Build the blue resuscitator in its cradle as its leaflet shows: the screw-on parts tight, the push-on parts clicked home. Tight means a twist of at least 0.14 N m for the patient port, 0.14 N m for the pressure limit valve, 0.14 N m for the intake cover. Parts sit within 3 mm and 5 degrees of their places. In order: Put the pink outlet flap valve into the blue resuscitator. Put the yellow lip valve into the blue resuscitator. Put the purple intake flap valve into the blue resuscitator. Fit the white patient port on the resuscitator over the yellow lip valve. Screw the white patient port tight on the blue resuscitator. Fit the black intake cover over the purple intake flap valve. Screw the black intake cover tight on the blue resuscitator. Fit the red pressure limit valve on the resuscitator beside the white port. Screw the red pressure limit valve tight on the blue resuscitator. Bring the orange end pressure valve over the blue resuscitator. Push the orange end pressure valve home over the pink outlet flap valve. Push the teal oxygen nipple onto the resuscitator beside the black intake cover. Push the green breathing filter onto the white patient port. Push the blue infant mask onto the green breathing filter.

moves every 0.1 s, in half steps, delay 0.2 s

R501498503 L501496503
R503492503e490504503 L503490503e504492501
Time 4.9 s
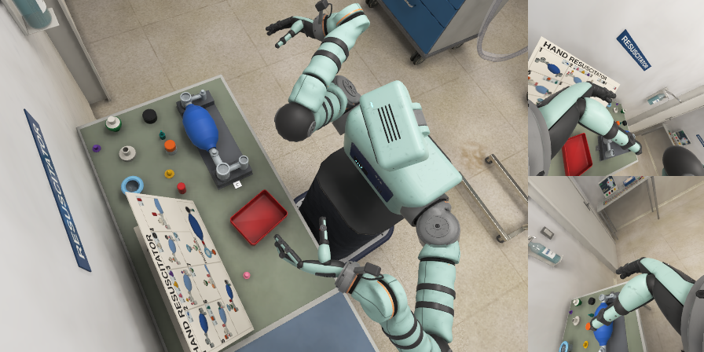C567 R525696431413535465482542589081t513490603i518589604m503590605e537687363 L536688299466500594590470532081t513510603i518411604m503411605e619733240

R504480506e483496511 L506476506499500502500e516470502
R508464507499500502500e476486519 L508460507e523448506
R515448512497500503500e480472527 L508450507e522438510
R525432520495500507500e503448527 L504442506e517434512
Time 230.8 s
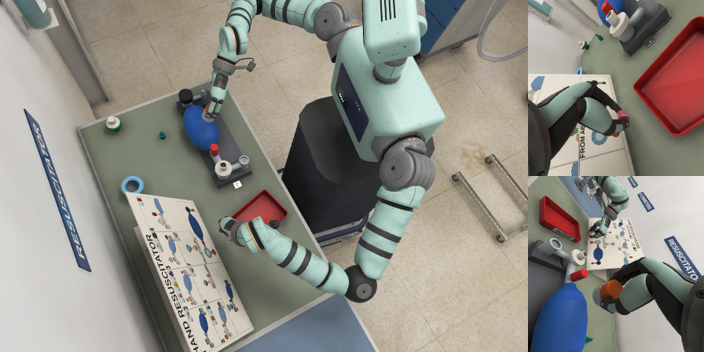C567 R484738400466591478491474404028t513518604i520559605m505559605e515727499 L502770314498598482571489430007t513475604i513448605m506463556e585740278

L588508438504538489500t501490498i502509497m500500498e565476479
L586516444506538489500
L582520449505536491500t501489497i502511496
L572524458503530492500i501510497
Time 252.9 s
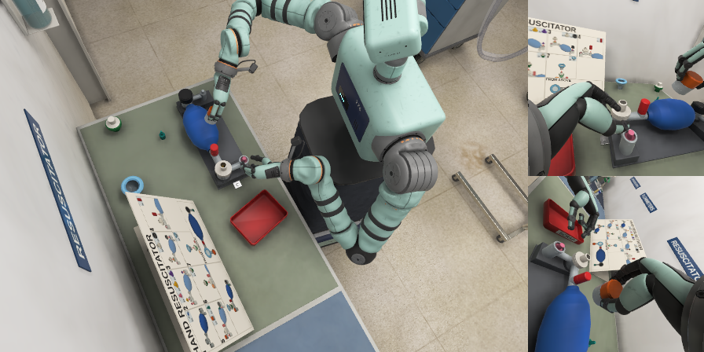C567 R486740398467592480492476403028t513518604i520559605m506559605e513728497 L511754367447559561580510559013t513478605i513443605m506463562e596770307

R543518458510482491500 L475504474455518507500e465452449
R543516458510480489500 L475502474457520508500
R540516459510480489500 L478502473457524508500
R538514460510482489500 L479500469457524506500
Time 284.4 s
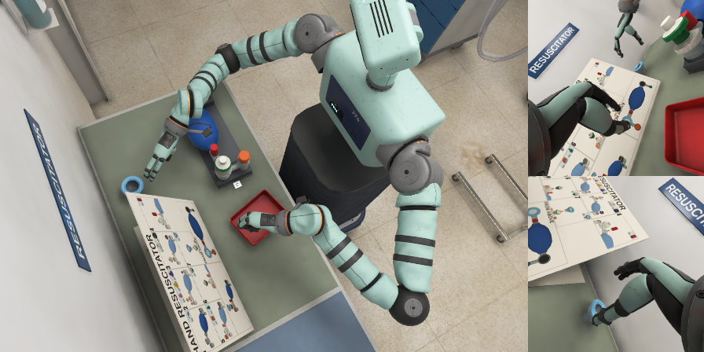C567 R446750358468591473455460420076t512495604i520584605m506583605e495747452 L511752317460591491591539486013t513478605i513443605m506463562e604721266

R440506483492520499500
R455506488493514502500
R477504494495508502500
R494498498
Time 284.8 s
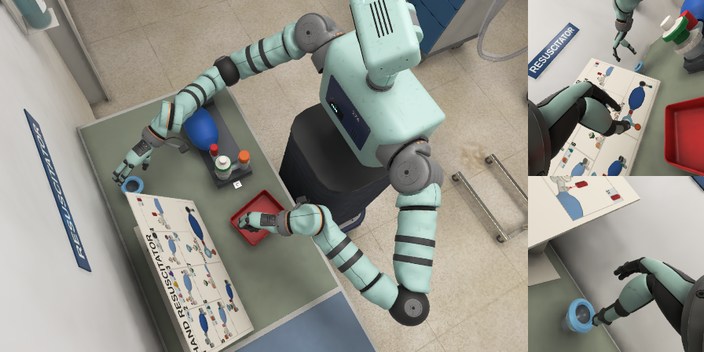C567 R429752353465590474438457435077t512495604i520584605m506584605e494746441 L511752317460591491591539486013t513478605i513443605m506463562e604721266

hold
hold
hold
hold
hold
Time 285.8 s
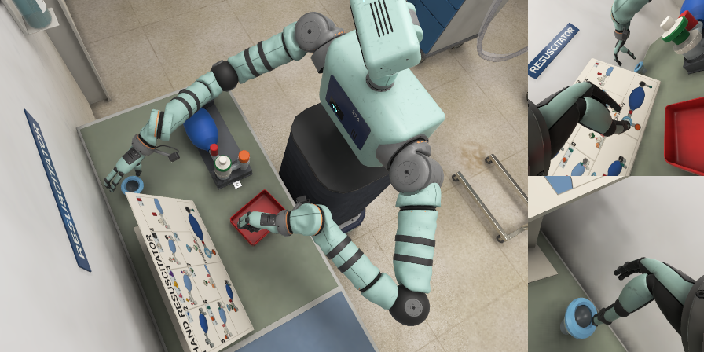C567 R425758351473594480431467436077t512495604i520584605m506584605e493743435 L511752317460591491591539486013t513478605i513443605m506463562e604721266

R506534513520500473500
R506532508516500478500
R502530505512500485500
R503528503507500492500
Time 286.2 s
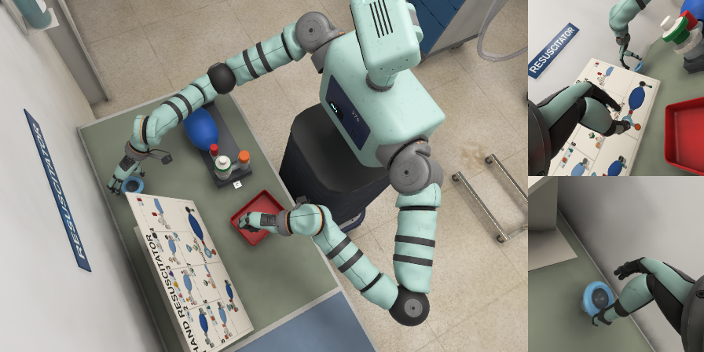C567 R426767353494600496427493432077t512495604i520584605m506584605e491738428 L511752317460591491591539486013t513478605i513443605m506463562e604721266

R503522503
R501512503
hold
R501496503
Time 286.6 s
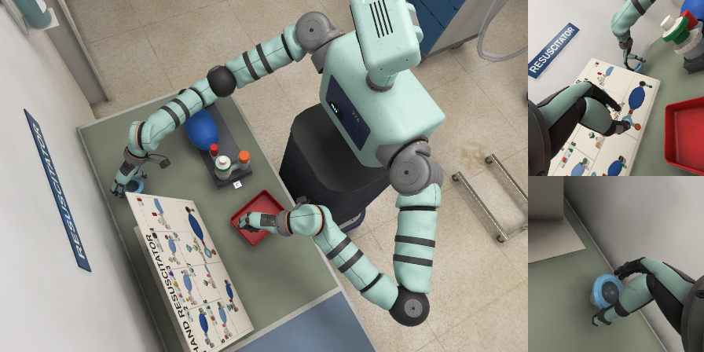C567 R426773353500600501427500432077t512495604i520584605m506584605e491737425 L511752317460591491591539486013t513478605i513443605m506463562e604721266

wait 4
R503496503500504500500t500505500i500494500m500495500
hold
R502498501500502500500t500505500m500495500
Rt500505500i500495500m500495500
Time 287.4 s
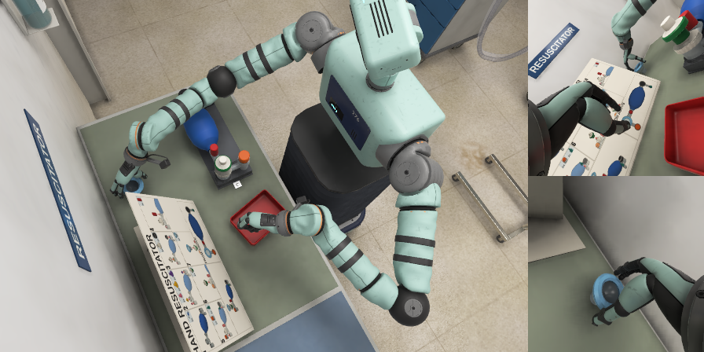C567 R426773353500600501425500433072t512497605i520581605m506582605e491737425 L511752317460591491591539486013t513478605i513443605m506463562e604721266

Rt500505500i500494500m500495500
Rt500505500m500495500
Rt501500500i500499500m500495500
R503492503t500504500i500498500m500499500
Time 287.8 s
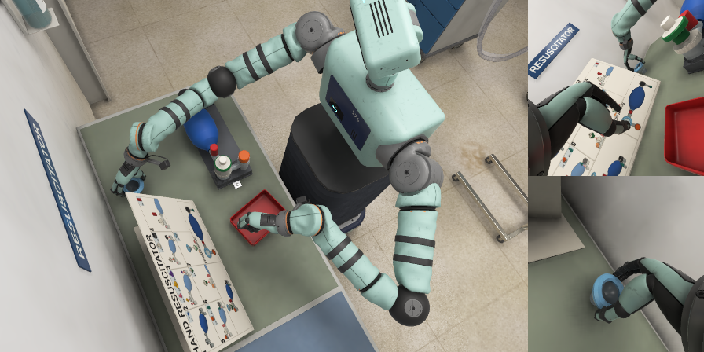C567 R426774353500600501425500434061t512502604i520575605m506576605e491737425 L511752317460591491591539486013t513478605i513443605m506463562e604721266

R503480503t501510501i500495501m500497500
R501466503497500501500t500517500i499493500m500495499
R502460505495496509500
R506454506490490516500i499492500m499493500
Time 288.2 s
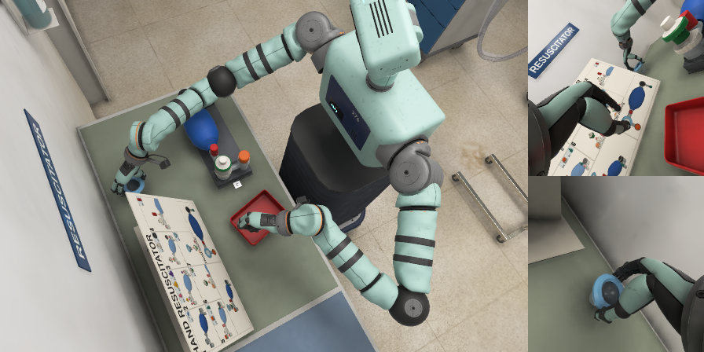C567 R426772353500600500425500434061t513502604i520575605m506575605e491736425 L511752317460591491591539486013t513478605i513443605m506463562e604721266

R521442512485482524500
R540430519482476532500
R566428524485468531500m500493499
R585430524490460528500
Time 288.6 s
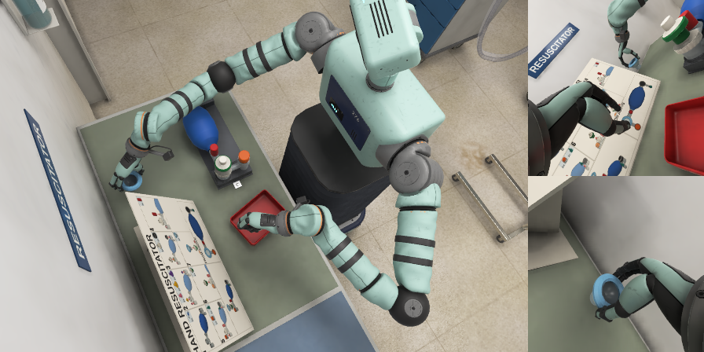C567 R428762354488599493431487429059t512503605i520575605m505575605e491739432 L511752317460591491591539486013t513478605i513443605m506463562e604721266

R596438522497456520500
R603444522503452514500
R605448521509450510500
R606454519513452505500
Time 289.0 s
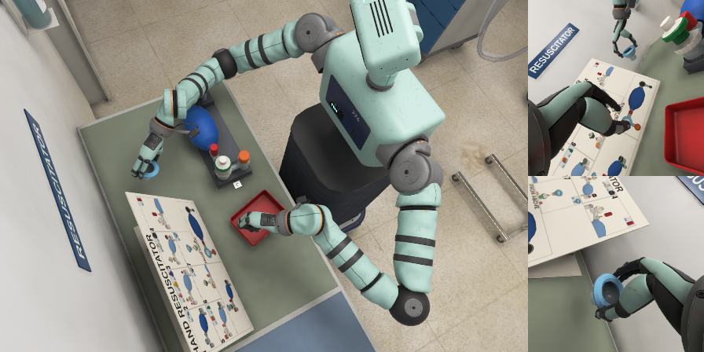C567 R444747358472594479458469415059t512503605i520574605m505575605e492744448 L511752317460591491591539486013t513478605i513443605m506463562e604721266

R608456518518452496500
R607460517520454490500
R598466516522460485500
R589470513524466479500
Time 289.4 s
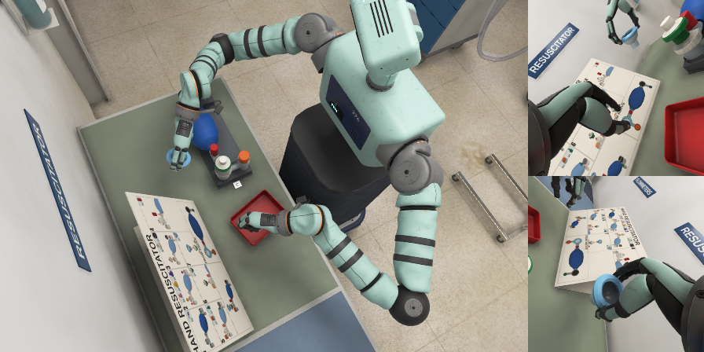C567 R467737362475594479492476403059t512503605i520574605m505575605e490737457 L511752317460591491591539486013t513478605i513443605m506463562e604721266

R573476509524474479500
R559484508522482480500
R543494505516488485500
R528500504512492490500e495494483
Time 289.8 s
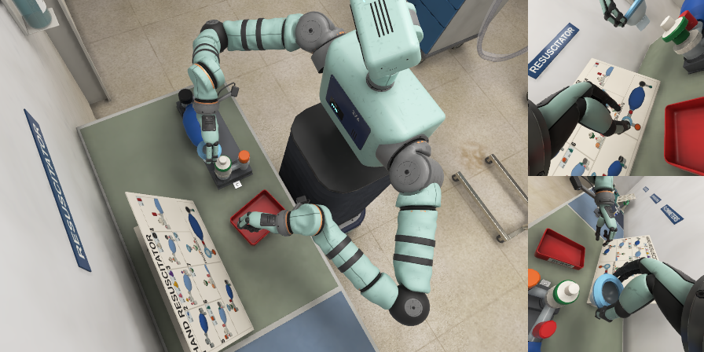C567 R487732366491599491515492401059t512503605i520574605m505575605e484724456 L511752317460591491591539486013t513478605i513443605m506463562e604721266

R516502504506496494500e500502489
hold
hold
hold
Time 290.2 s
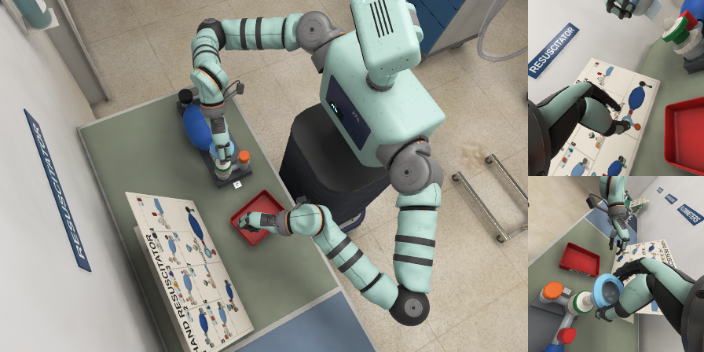C567 R493732367499600500521500402059t512503605i520574605m505575605e483721454 L511752317460591491591539486013t513478605i513443605m506463562e604721266

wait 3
R502506501
R504514501
R504518501
R502518501
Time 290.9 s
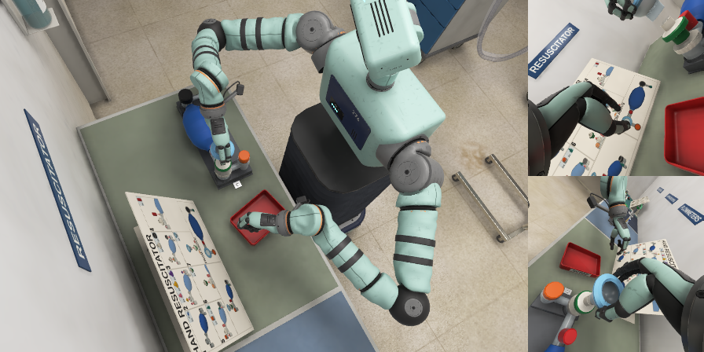C567 R493733367500600500521500402059t512503605i520574605m505575605e483722454 L511752317460591491591539486013t513478605i513443605m506463562e604721266

R500516500
R502514501
R502512501
R502512501
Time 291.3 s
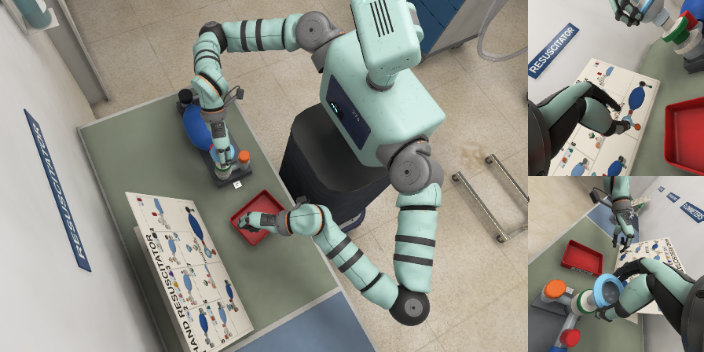C567 R493738366500600500521500402059t512503605i520574605m505575605e484725454 L511752317460591491591539486013t513478605i513443605m506463562e604721266

R502512501
R502512501
hold
hold
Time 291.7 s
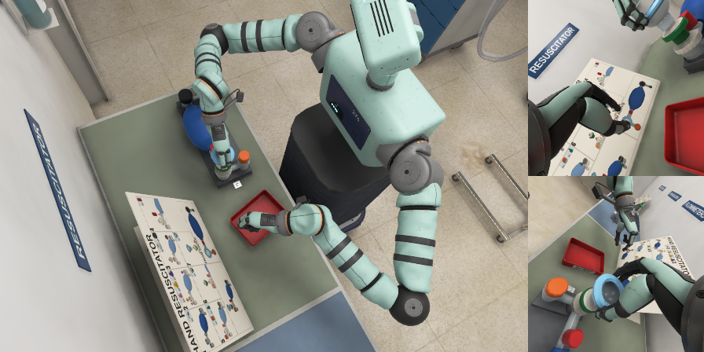C567 R494741366500600500521500402059t512503605i520574605m505575605e485727455 L511752317460591491591539486013t513478605i513443605m506463562e604721266

Rt500511500i500494500m500495500
R501498503500502500500t500504500i500498500m500498500
R501490503500500500500t500499500i500501500m500501500
R501480504t500499500i500502500m500501500
R501474504500498500500t500498500i500502500m500502500
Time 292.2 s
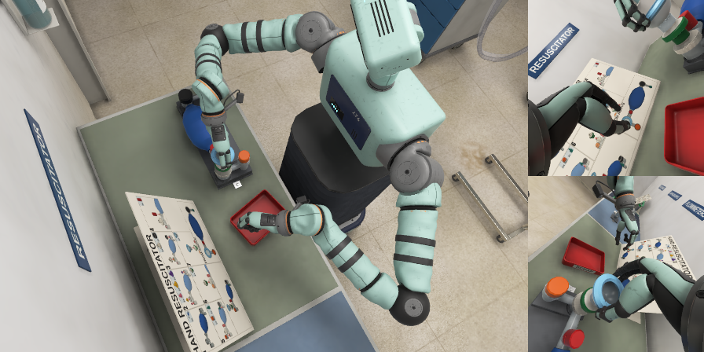C567 R494741366500600500521500402060t512502604i520574605m505575605e485727455 L511752317460591491591539486013t513478605i513443605m506463562e604721266

R502476505t500498500i500503500m500503500
R501484504t500497500i500503500m500504500
Rt500498500i500504500
hold
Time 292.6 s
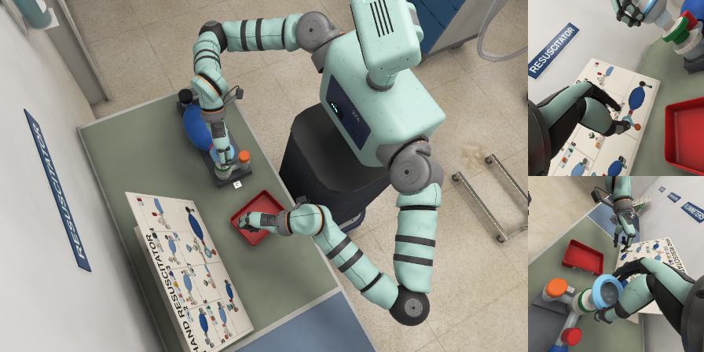C567 R493737367500600500522500402065t512500604i520577605m506578605e484724455 L511752317460591491591539486013t513478605i513443605m506463562e604721266

hold
Rt501503500i500497500m500497500
R502498501500502500500t501509500i500491500m500491500
Rt501513500i500488500m500488500
R504496501498502499500t500512500i500489500m500489500
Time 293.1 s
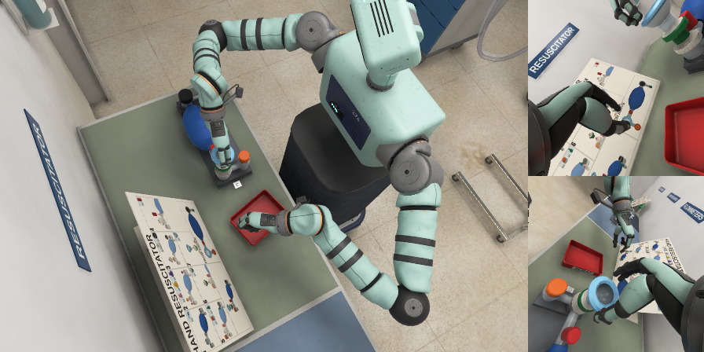C567 R493737367500600500522500402067t512499604i520579605m506579605e484724455 L511752317460591491591539486013t513478605i513443605m506463562e604721266

Rt500505500i500498500m500498500
R501498503i500499500m500499500
Ri500499500m500499500
Rt500505500i500496500m500496500
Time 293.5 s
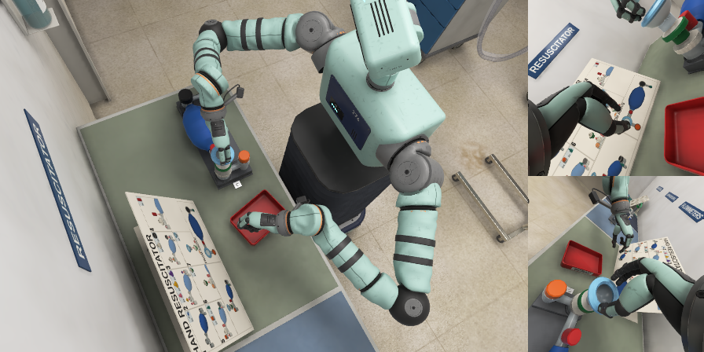C567 R493737367500600500520499402045t513511604i520569605m505569605e484724455 L511752317460591491591539486013t513478605i513443605m506463562e604721266

R502498501500498500500t500502500i500498500m500498500
R502500501500496500500t500504500i500498500m500498500
R502502501t499500500
R502502501
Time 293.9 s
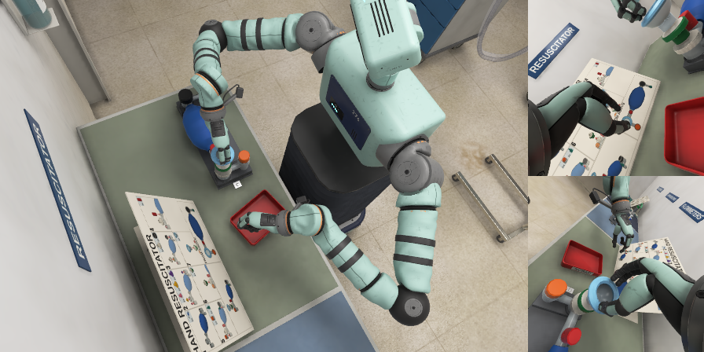C567 R493737367500600500521500402041t513513604i520566605m505566605e484724455 L511752317460591491591539486013t513478605i513443605m506463562e604721266

Rt500499500
hold
hold
R502504501
R502510501e503516497
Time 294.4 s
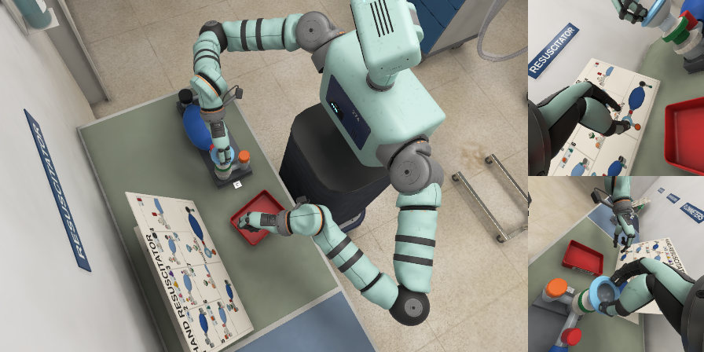C567 R493738367500600500522500402041t513513604i520566605m505566605e484725455 L511752317460591491591539486013t513478605i513443605m506463562e604721266

R501512503e505518498
R501516503m500501500
R501520503m500501501
R499522502t500501500
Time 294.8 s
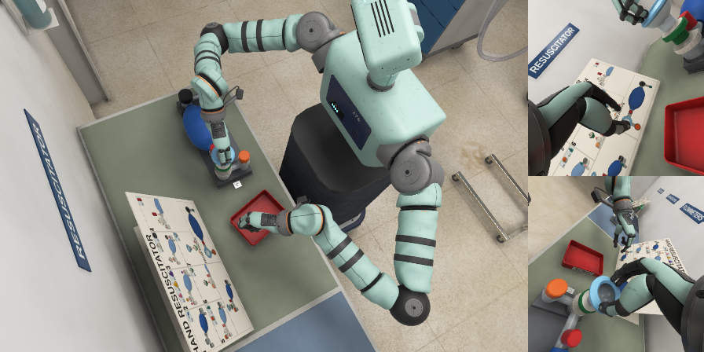C567 R494739367500600499522499402041t513512604i520566605m505565605e485726455 L512752317460591491591539486013t513478605i513443605m506463562e604721266

R499522502
R499524502
hold
Ri501501501
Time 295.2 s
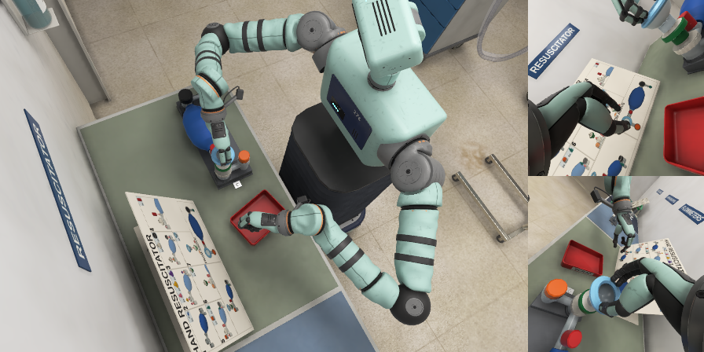C567 R494739367500600498522498402041t512512604i520565605m505565605e485727455 L512752317460591491591539486013t513478605i513443605m506463562e604721266

Rt501501501
Rm501502502
R499522504t501498501i501504501m501505502
R499510502t501491500i501511500m501512501
R501498503504502501500t501483499i501519499m501520500
R502486501502504501500t501474498i501527497m500529499
R502474501i500517498m500531497
R500460506495502507500t500490499i499507499m499511499
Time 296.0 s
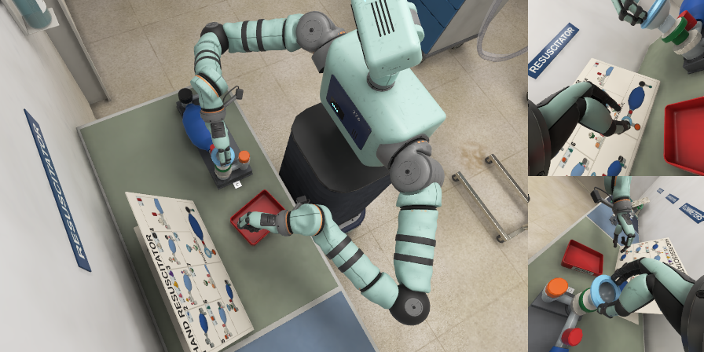C567 R493738367500600499521499402054t513506605i521574606m506572605e485726455 L511752317460591491591539486013t513478605i513443605m506463562e604721266

R493452514486506514500m499498500
R481440523480510520500t499501501i499498501e503492529
R471430528476514525500m500494501e505492534
R468430529476514525500e506492536
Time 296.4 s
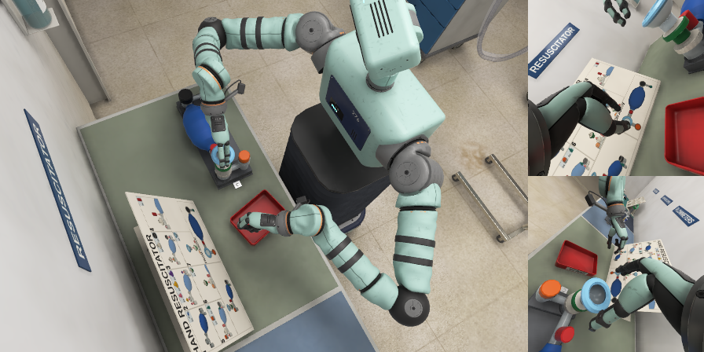C567 R492731368495600494518496402081t513489603i520591604m505595604e484722457 L511752317460591491591539486013t513478605i513443605m506463562e604721266

R472434526477512522500e508492532
R477444522481510517500e506494524
R481456517487508512500e503494514
R490474509
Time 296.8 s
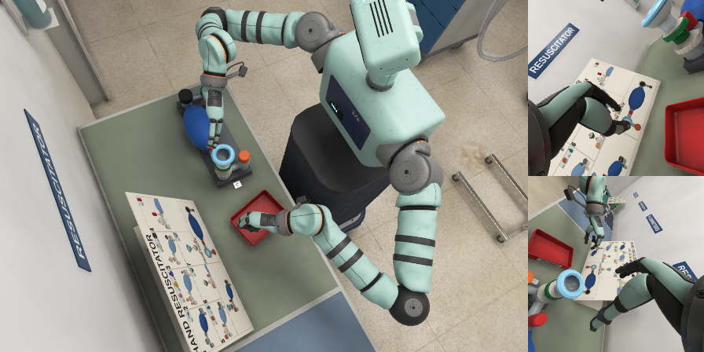C567 R484715374474594477510479403081t513489603i520589604m505590605e485719466 L511752317460591491591539486013t513478605i513443605m506463562e604721266

hold
hold
hold
hold
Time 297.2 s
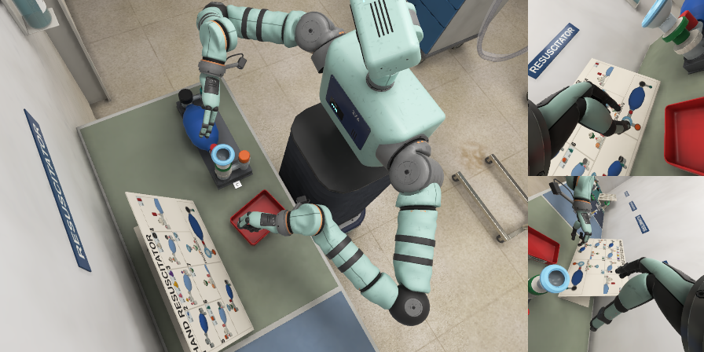C567 R482710375470592474509475403081t513489603i520589604m505589605e485718467 L511752317460591491591539486013t513478605i513443605m506463562e604721266

hold
hold
hold
hold
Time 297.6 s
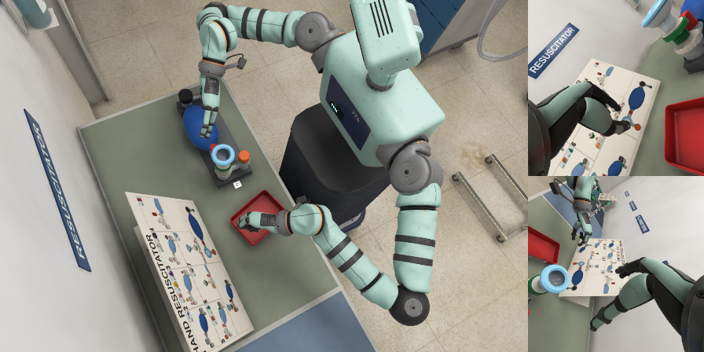C567 R482710375470592474509476403081t513489603i520589604m505589605e485718467 L511752317460591491591539486013t513478605i513443605m506463562e604721266

hold
hold
hold
hold
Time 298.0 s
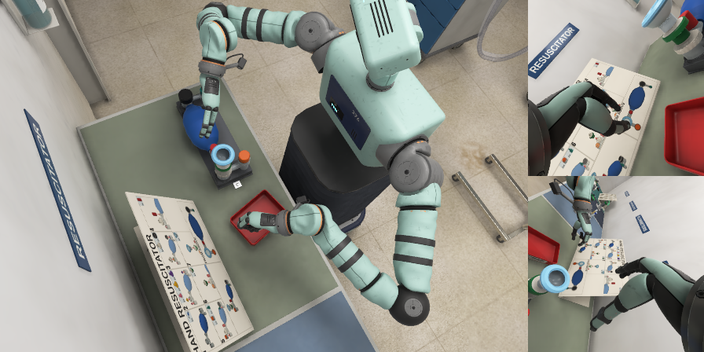C567 R482710375470592474509476403081t513489603i520589604m505589605e485718467 L511752317460591491591539486013t513478605i513443605m506463562e604721266

done
